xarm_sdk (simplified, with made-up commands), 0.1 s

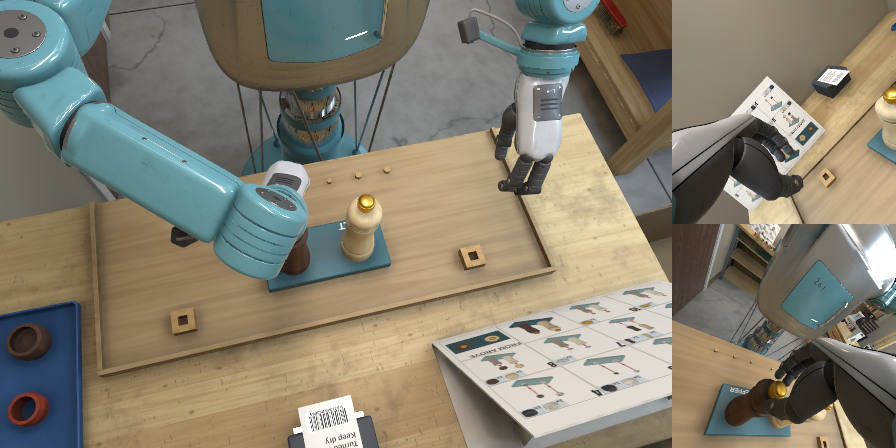R 447 -132 204, 0 0 -100, -90 44 0, 29, tips 15 25 124, 24 69 125, 6 69 126. L 462 169 248, 0 0 -100, -99 11 0, 31, tips 15 -24 124, 24 -70 125, 7 -70 125. Base. Camera 735 -155 819, -39 13 -91, 24 97 4
right.set_servo_cartesian([447.1, -132.4, 203.7, -179.9, -0.1, -116.1])
right.set_gripper_position(255)
right.move_thumb(14.7, 25.2, 124.3)
right.move_index(23.9, 69.0, 125.4)
right.move_middle(6.3, 68.9, 125.8)
left.set_servo_cartesian([461.7, 168.7, 248.4, -179.9, -0.2, -96.1])
left.set_gripper_position(276)
left.move_thumb(15.4, -23.7, 124.3)
left.move_index(24.1, -69.8, 125.2)
left.move_middle(6.5, -69.8, 124.8)
base.move(0.0, 0.0, 0.0)

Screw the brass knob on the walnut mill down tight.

right.set_servo_cartesian([448.1, -132.4, 203.7, -179.7, -0.3, -116.2])
right.set_gripper_position(230)
right.move_thumb(14.8, 27.2, 124.3)
right.move_index(23.9, 67.0, 125.4)
right.move_middle(6.3, 65.9, 124.8)
left.set_servo_cartesian([461.5, 169.1, 248.2, -179.9, -0.2, -96.1])
left.set_gripper_position(278)
left.move_thumb(16.0, -23.5, 124.5)
left.move_index(24.2, -69.7, 125.2)
left.move_middle(6.5, -69.7, 124.8)
